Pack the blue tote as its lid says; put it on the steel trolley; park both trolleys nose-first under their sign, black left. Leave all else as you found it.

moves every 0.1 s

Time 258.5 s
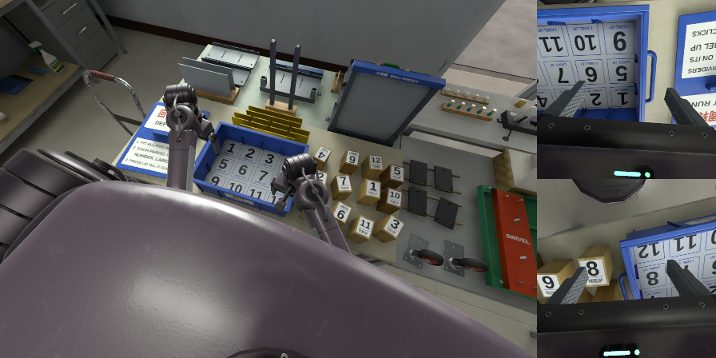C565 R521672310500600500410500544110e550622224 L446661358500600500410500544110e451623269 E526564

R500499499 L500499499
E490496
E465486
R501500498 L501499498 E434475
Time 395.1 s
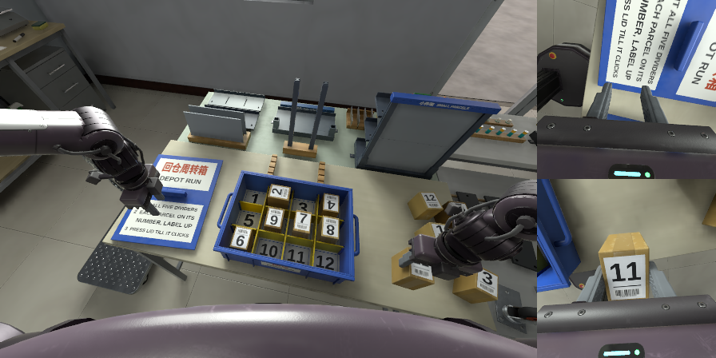C555 R592642281501600500595499470055e633554222 L422642324500600500501500600040e389526275 E500554

R452480511500498500500
R451486512
R450492512500498501500e492495568
R449497512500498501500e484493571
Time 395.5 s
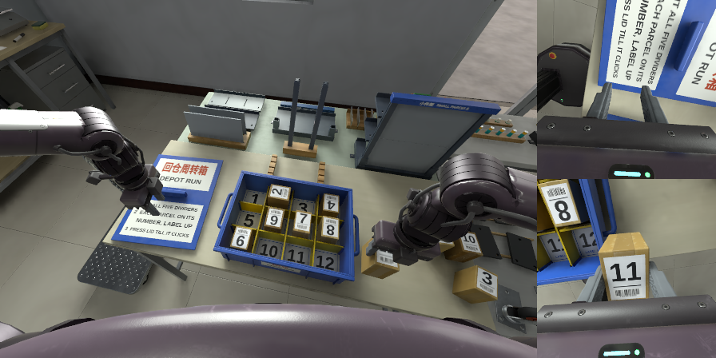C555 R570637287501600500596499473055e632553248 L422643324500600500501500600040e389527275 E500554

R448500512500498501500e474487572 Le501499501
R448501512500498501500e466480569
R450501512500498500500e458479564
R450501511500498500500e454486556
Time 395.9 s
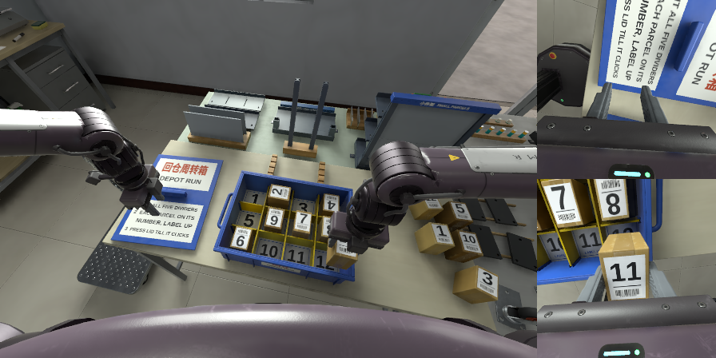C555 R548638293501600499597499476055e618545278 L422642324500600500501500600040e389526275 E500554

R449501511501498500500e449486549
R451501511501498500500e450489540
R460500509500498501500e459496527
R470500506
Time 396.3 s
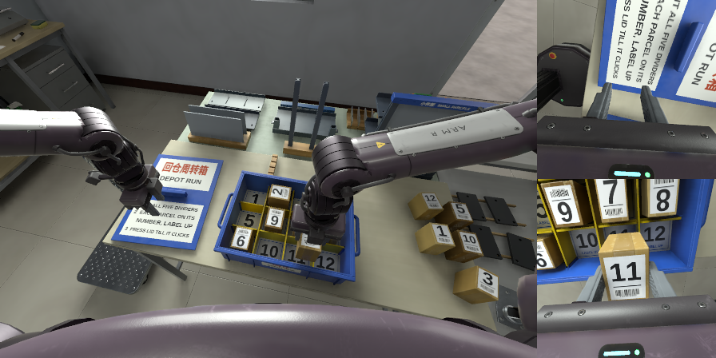C555 R528639297501600499598499478055e597541296 L422643324500600500501500600040e390526274 E500554

R486500502
R497500499
hold
hold
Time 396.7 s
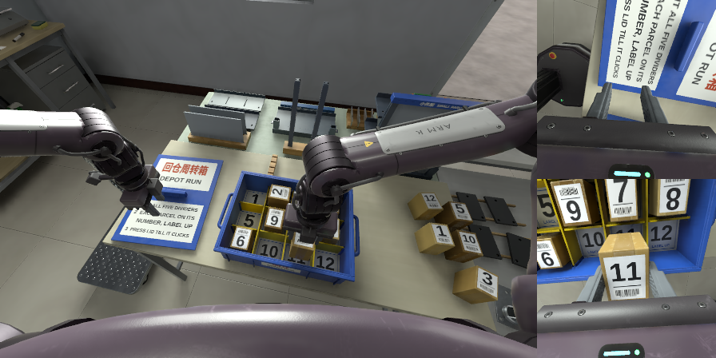C555 R526639298500600500598500478055e593542298 L422643324500600500501500600040e389526275 E500554

hold
hold
R502499500
R503499500
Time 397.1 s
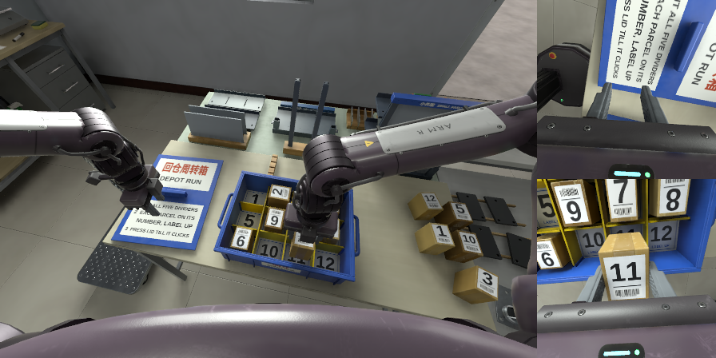C555 R526639298500600500598500478055e594541298 L422643324500600500501500600040e389526274 E500554

hold
hold
hold
R501512498
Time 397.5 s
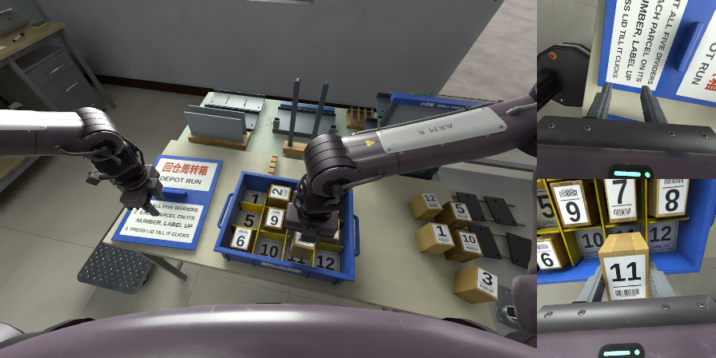C555 R526639298500600500598500478055e594541298 L422643324500600500501500600040e389526275 E500554

R501526497501499500500
R501537497
R501544499500500500500
R501543499e491524505 Le502501503
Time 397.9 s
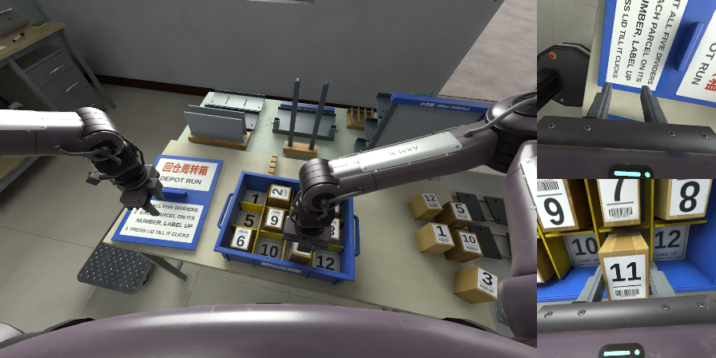C555 R526657298501600499598499479055e591551300 L422643324500600500501500600040e389526274 E500554

R501538499
R501527499
R501517498501500500510
R501507499501500500509
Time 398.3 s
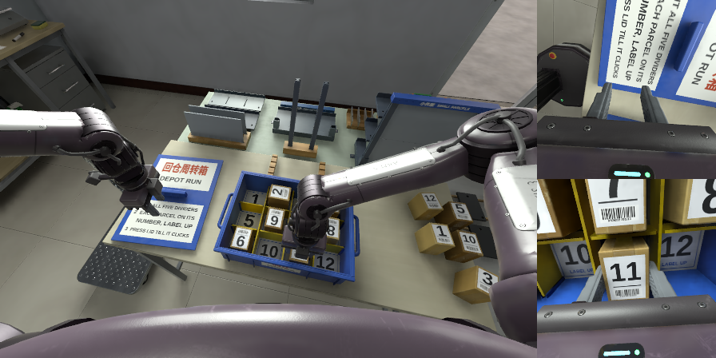C555 R526668298501600500598499479055e588558301 L422643324500600500501500600040e389526274 E500554

hold
R502501499
hold
hold
hold
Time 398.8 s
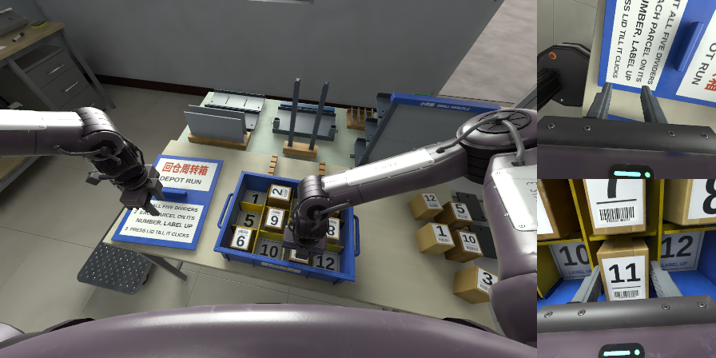C555 R527668298501600500598499479064e588559301 L422643324500600500501500600040e389526274 E500554

hold
R500487499
R502474499
R508464500
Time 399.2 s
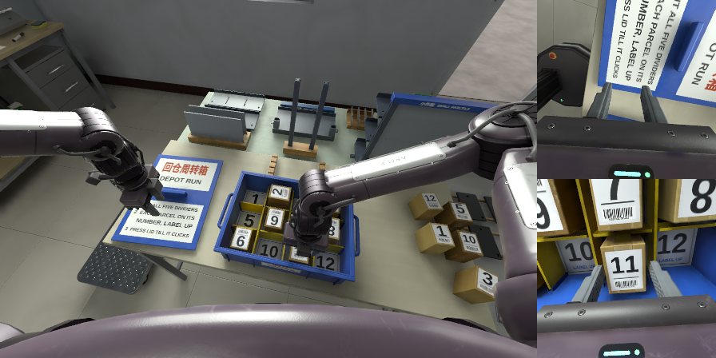C555 R527661298501600500598499479064e590556301 L422643324500600500501500600040e389526274 E500554

R517460501500499500508
R531471502e531477482
R545486503e540485473
R552496504499499500500e544493466
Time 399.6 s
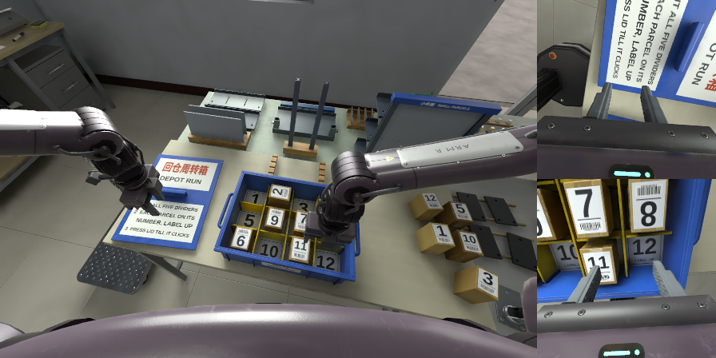C555 R542650299500600500598500480072e604546292 L422642324500600500501500600040e389526274 E500554

R553501505e540497464
R551502505500499500500e537504461
R551502505e535509457
R552502504
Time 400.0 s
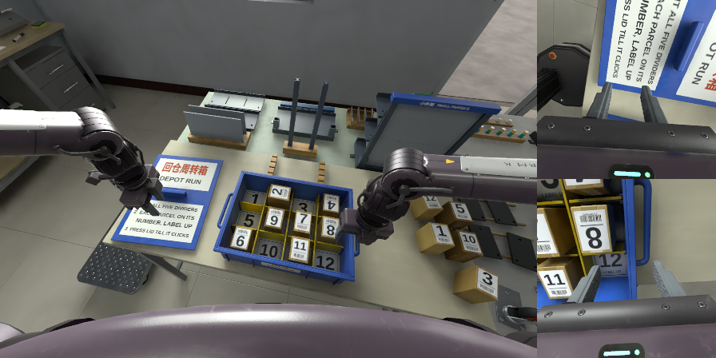C555 R565651302500600500598500481072e621548274 L422642324500600500501500600040e389526274 E500554

R552502505500499500500
R552502505e519510461
R551501505500499499500
R551502505
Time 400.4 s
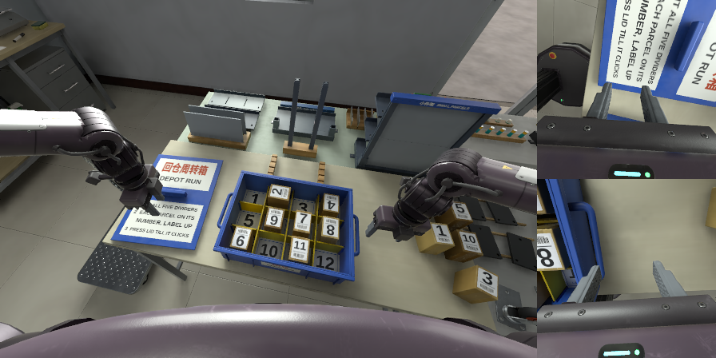C555 R588652304500600500598500483072e630551255 L422642324500600500501500600040e389526275 E500554

R551502505
R551501505501499500500
R551501505
R551501505500499499500
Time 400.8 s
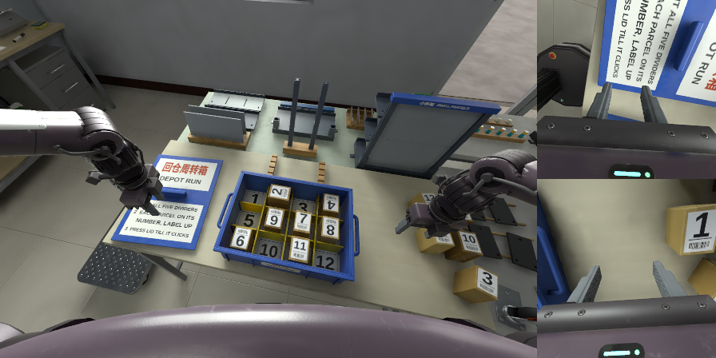C555 R611653307500600500599500483072e633553244 L422642324500600500501500600040e389526275 E500554

R550502505
R550502505500499500500
R548501505
R539500504
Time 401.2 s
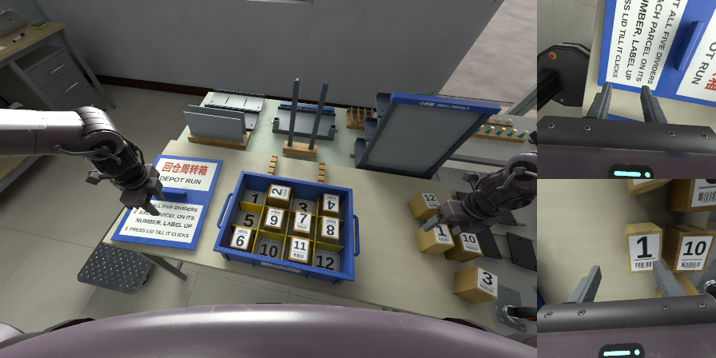C555 R632654309500600500599500485072e633553242 L422642324500600500501500600040e389526275 E500554

R529500502500499499500
R515499501
hold
hold
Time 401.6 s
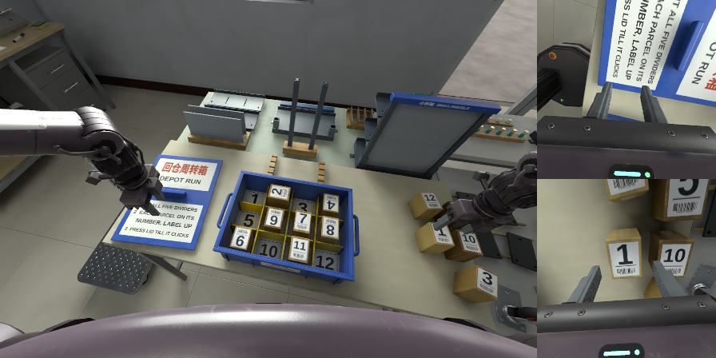C555 R638654310500600500599500486072e633553243 L422642324500600500501500600040e389526275 E500554

hold
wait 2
R499499498
R498499498
hold
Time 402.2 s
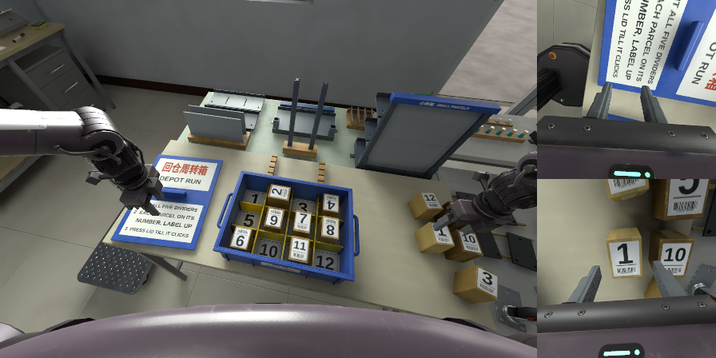C555 R638654310500600500599500486072e633553243 L422642324500600500501500600040e389526275 E500554

hold
hold
R499507499
R499517499
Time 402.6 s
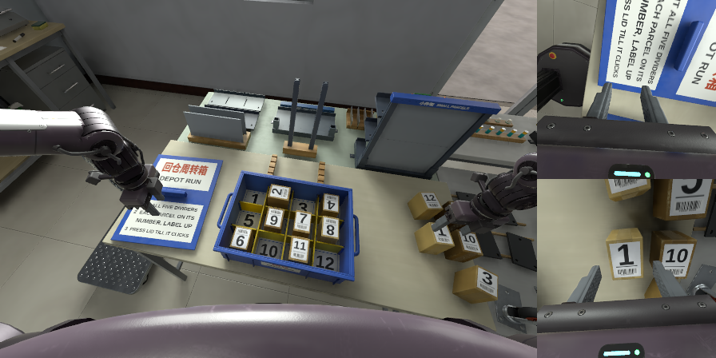C555 R638657310500600500599500486072e633553243 L422642324500600500501500600040e389526275 E500554

R499523499
R499524499
R499522499
R499518499
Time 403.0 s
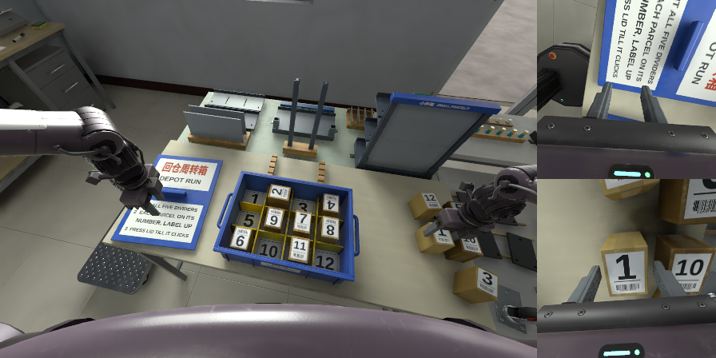C555 R638667309500600499599500485072e632555248 L422642324500600500501500600040e389526275 E500554

R499510499
hold
hold
R499498499501500500478
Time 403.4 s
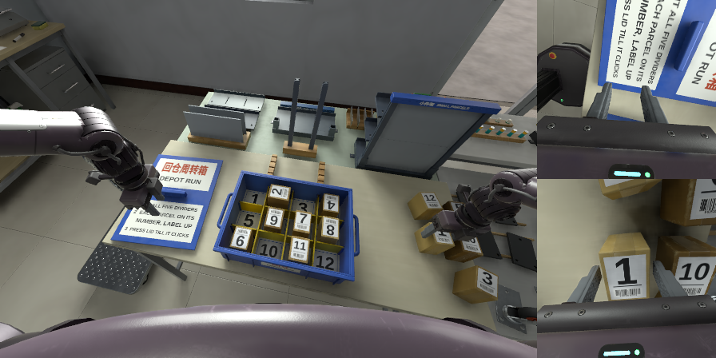C555 R638669310500600500599500486072e631555249 L422642324500600500501500600040e389526275 E500554

hold
hold
hold
hold
hold
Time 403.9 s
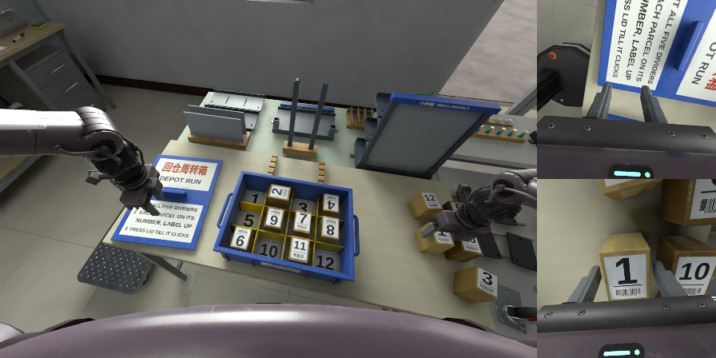C555 R638669310500600500599500486070e632555249 L422642324500600500501500600040e389526275 E500554

hold
hold
hold
hold
R498487499
